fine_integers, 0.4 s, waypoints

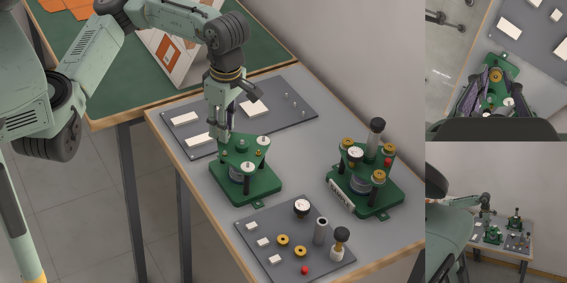R 579 -106 117, 0 0 -100, 89 45 0, 31. Base. Camera 64 -927 1005, 37 62 -69, 86 -50 1
57886,-10575,11731,16444,26749,-40,3060,0,0,0

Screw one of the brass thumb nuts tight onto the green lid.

57871,-10521,11776,5591,30899,-24,3343,-64,-27,-1
